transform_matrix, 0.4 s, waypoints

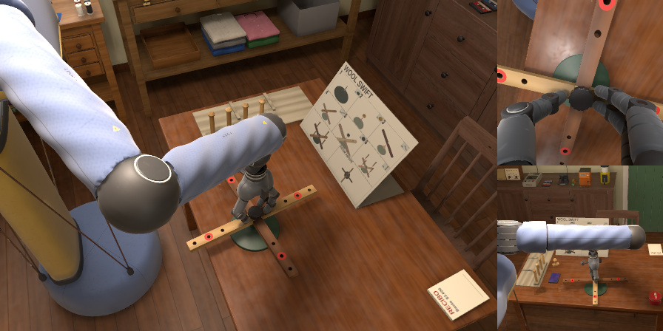R 590 -482 863, 0 -1 -100, 93 36 0, 48, tips 0 -35 176, 15 35 178, -15 35 178. Base. Camera 338 -1143 1917, 21 61 -77, 95 -32 1
matrix: -0.355 0.935 0.000 0.590 0.935 0.355 -0.009 -0.482 -0.009 -0.003 -1.000 0.863; gripper: 0.048; thumb: 0.000 -0.035 0.176; index: 0.015 0.035 0.178; middle: -0.015 0.035 0.178
base: 0.000 0.000 0.000

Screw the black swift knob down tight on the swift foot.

matrix: -0.918 0.396 0.002 0.592 0.396 0.918 -0.006 -0.483 -0.005 -0.005 -1.000 0.863; index: 0.015 0.034 0.178; middle: -0.015 0.034 0.178
